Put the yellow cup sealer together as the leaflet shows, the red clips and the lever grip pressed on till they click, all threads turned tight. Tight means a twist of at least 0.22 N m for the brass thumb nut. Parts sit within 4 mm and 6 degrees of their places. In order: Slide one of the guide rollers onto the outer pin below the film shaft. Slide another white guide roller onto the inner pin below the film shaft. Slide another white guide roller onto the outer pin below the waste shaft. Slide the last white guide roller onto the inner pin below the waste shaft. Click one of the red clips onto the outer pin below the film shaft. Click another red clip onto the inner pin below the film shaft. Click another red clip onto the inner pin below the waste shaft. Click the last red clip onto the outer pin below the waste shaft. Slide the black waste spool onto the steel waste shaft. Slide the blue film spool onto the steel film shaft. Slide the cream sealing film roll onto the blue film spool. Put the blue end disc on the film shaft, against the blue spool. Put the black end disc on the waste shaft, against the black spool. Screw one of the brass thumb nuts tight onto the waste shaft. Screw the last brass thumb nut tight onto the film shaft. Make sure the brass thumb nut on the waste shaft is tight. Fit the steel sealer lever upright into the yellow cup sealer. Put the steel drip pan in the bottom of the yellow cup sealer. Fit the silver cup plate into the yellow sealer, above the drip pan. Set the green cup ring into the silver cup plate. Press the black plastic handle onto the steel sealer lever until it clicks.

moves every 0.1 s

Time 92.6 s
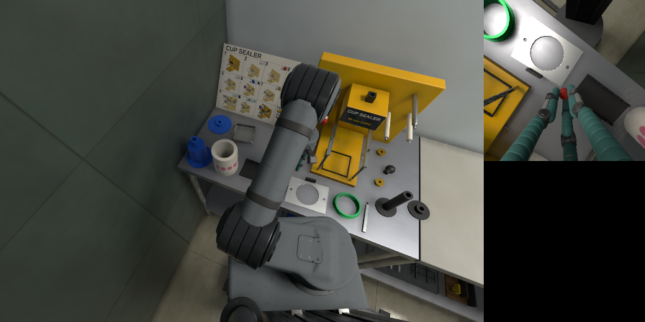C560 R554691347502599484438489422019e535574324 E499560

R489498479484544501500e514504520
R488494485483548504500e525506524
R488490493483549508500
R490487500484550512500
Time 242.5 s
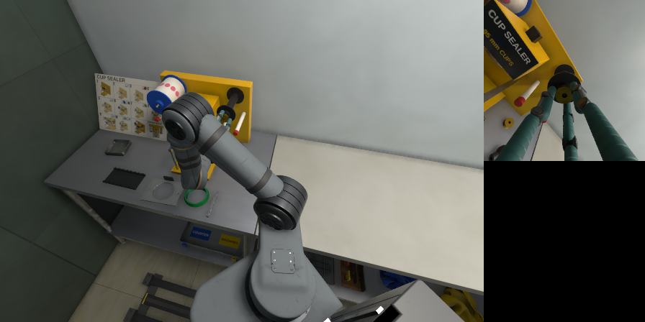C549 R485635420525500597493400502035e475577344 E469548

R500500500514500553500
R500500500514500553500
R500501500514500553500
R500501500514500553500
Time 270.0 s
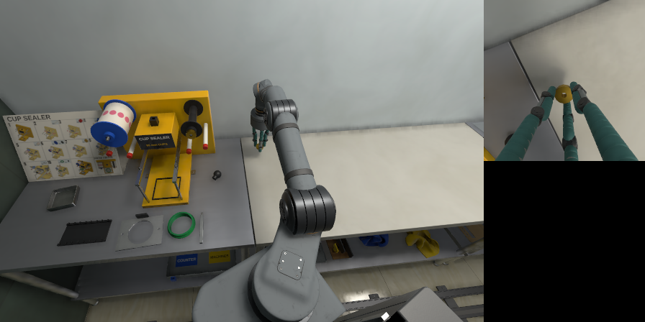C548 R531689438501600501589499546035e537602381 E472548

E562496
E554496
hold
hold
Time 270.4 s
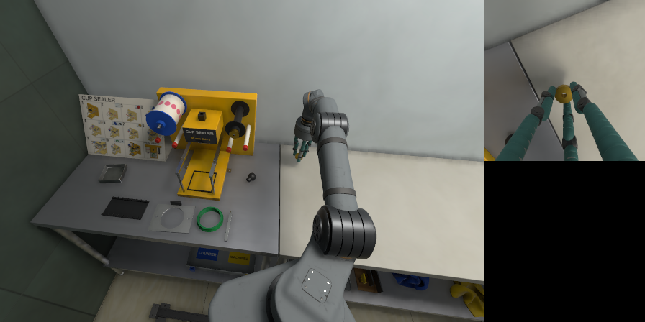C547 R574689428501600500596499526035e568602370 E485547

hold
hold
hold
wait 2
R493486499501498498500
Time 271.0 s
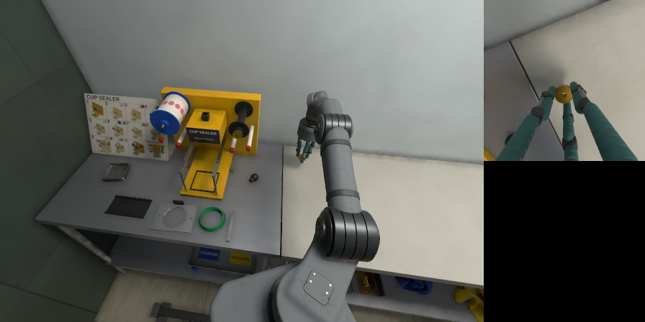C547 R576688427501600500597499526035e569602369 E485547

R486471498501496495500
R481459496502494493500
R477455495502492492500
R474453494502492491500
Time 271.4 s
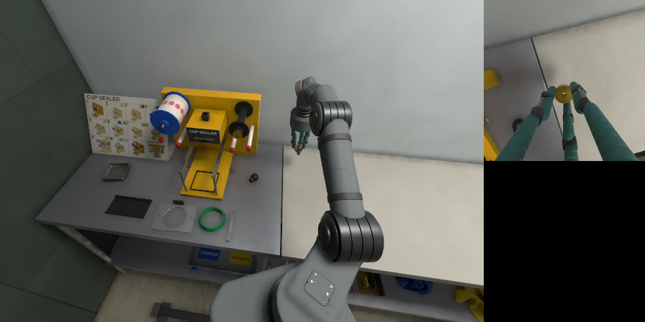C547 R567671425512599505593487535035e562589364 E485547

R472454494502492491500
R470454495502490490500
R469455494503490489500
R467457494503490488500
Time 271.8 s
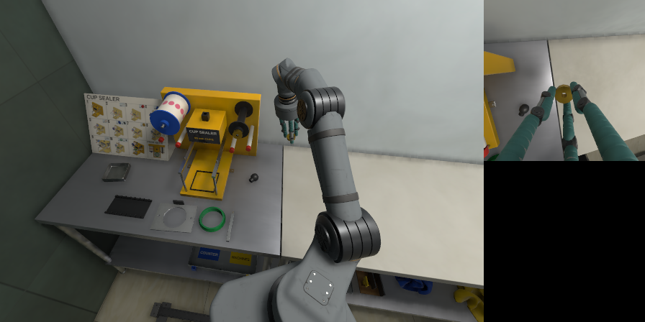C547 R554651423525596513584472547035e550576357 E485547

R466457494503489488500e469484486
R465459495503489488500
R464460495504489487500
R462462494504488486500
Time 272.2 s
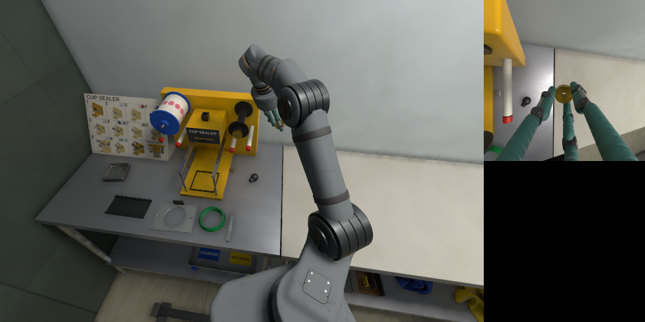C547 R538633420539589524568454557035e536569350 E485547

R461463493504488486500
R460465493503488486500
R461468494504488486500
R461472495504488486500
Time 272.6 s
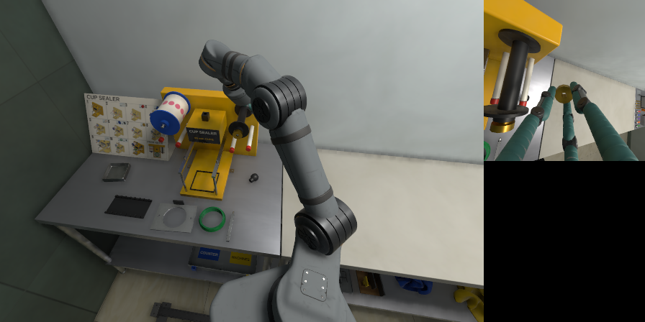C547 R521618417551578538545439565035e522564344 E485547

R460474494504488487500
R460476493504488487500
R460479493504487486500
R460483494504488486500
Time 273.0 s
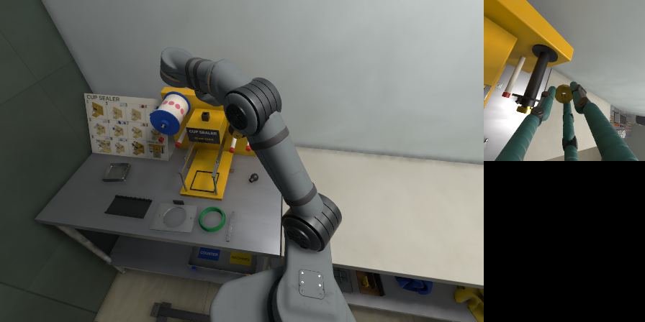C547 R504609414556564552519428567035e509563338 E485547

R460486494505488486500
R460489494505487487500
R460492493504487487500
R460495493504488487500
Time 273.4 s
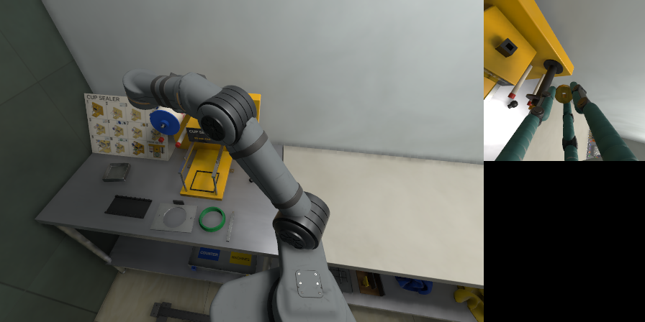C547 R486604411556548567492423563035e497564333 E485547

R460498494504488487500
R460501494504488486500
R460504493504487486500
R459507493505487487500
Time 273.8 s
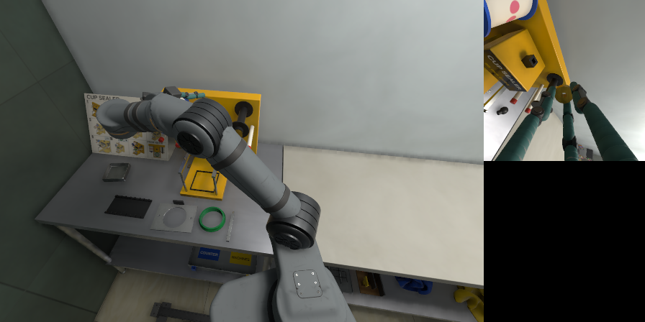C547 R469605408551532580464424554035e486568329 E485547

R459509493505487488500
R460512494504488487500
R459516493504488487500
R459519493504487487500
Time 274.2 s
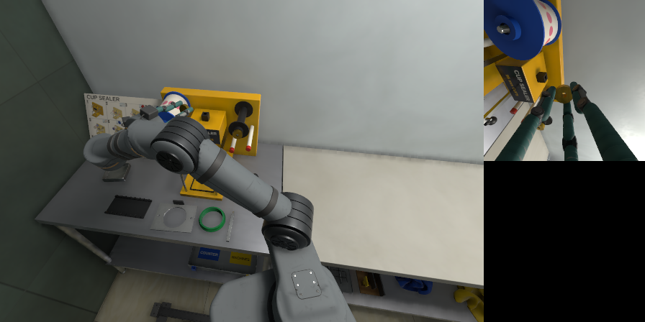C547 R451611405540517590441430540035e475575325 E485547

R459522493504487487500
R460526493504487487500
R460530493504487487500
R462535494503488488500
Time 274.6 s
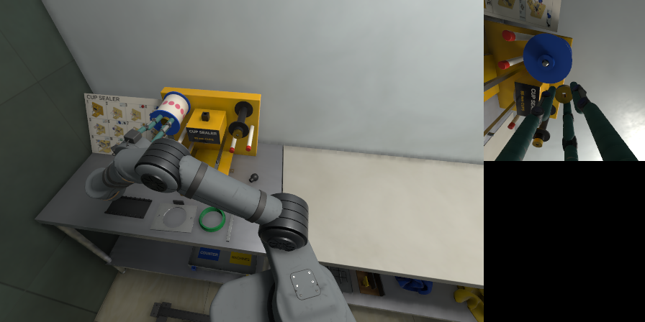C547 R433623402525505597422442523035e465586321 E485547

R466538495503490489500
R476531502502492492500
R486520509501494495500
R496509513
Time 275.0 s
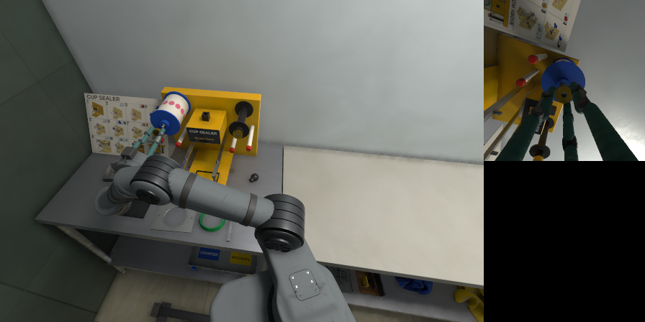C547 R424635404515499599414450513035e458598321 E485547

R500502510
R501499505
hold
hold
hold
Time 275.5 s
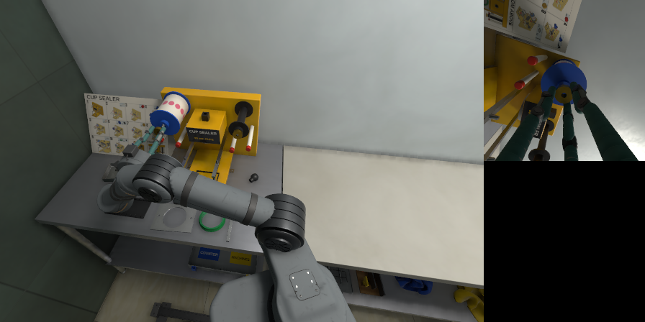C547 R424635406515500599414450513035e458599323 E485547

hold
R502500505500499500500
R504500510
R505500512500499500500
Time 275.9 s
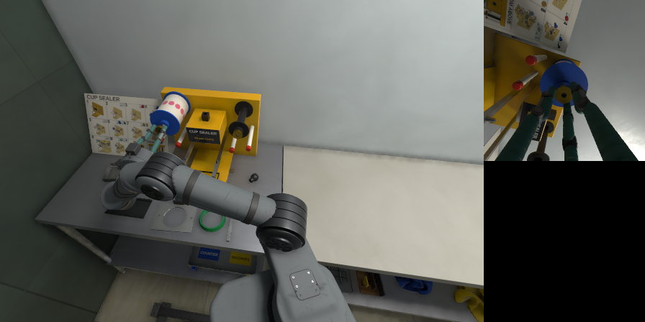C547 R425635409514500599414450512035e459599324 E485547

R502500510
R501500507
hold
R501501506
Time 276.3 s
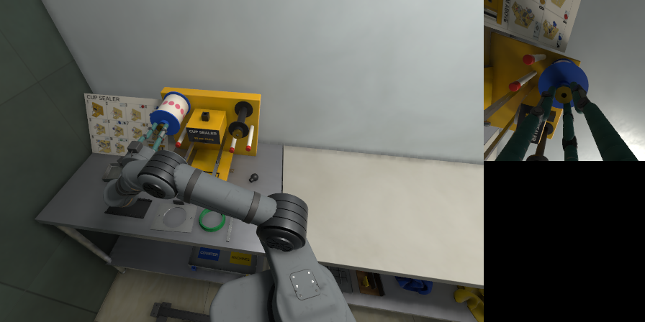C547 R426635411514499599414450512035e460599325 E485547

hold
R500501501499500502500
R500501501501500516500
R500501501504499531500
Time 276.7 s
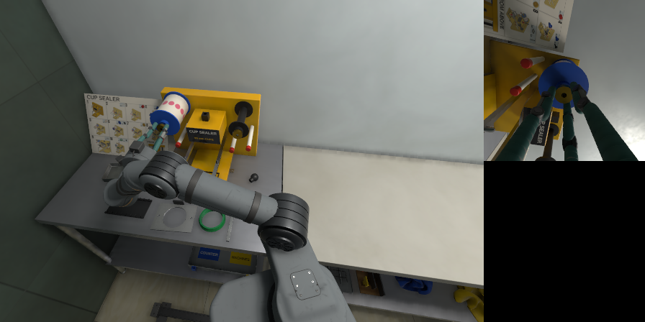C547 R426634411514499599424436510035e461599326 E485547

R500501501505499538500
R500501501504500537500
R499501501502500524500
hold
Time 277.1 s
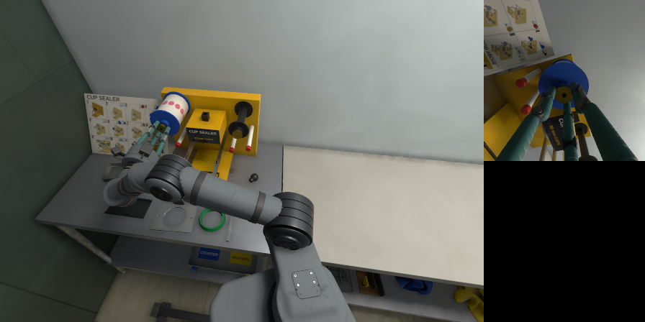C547 R426634411514500599457410506035e463602326 E485547

hold
R500501501499500498510
R500502500498500493500
R499501500496500475500
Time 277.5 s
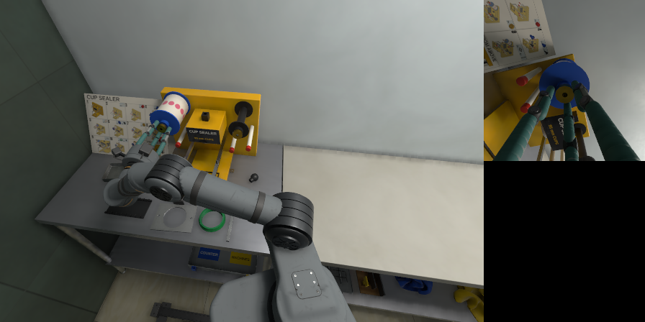C547 R426635411514500599449414507045e463602326 E485547

R499500500494500457500
R500499500492500448500
R500500500492500446500
R500500500492500446500
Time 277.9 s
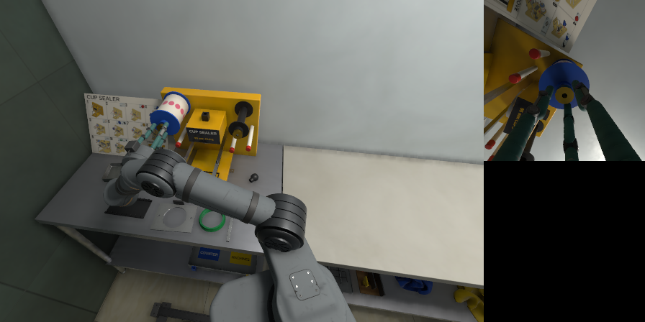C547 R426635411514500599404476513045e460598326 E485547

R500500499492500447500
R500500499492500447500
R500500500493500447500
R499500500493500447500
